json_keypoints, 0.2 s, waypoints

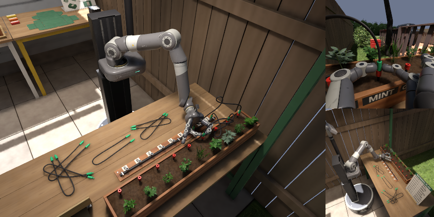R 783 190 964, 97 -25 -1, -25 -97 1, 10, tips 0 -19 157, 30 113 166, 0 14 159, -30 116 165. Base. Camera 1258 -405 1873, -59 39 -70, 52 85 4
{"arm": {"points": [666.6, 220.1, 965.5, 786.5, 204.6, 964.0, 779.0, 175.6, 964.3], "thumb": [0.0, -18.8, 157.0], "index": [30.3, 112.9, 166.3], "middle": [0.0, 14.4, 158.9], "ring": [-30.3, 115.6, 164.7]}, "base": [0.0, 0.0, 0.000]}

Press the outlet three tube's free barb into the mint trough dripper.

{"arm": {"points": [664.7, 220.3, 964.1, 786.9, 213.7, 962.9, 775.0, 167.3, 963.4], "thumb": [0.0, -26.9, 158.1], "index": [30.3, 124.5, 157.5], "middle": [0.0, 24.4, 160.2], "ring": [-30.3, 123.7, 158.1]}, "base": [0.1, 0.0, 0.000]}
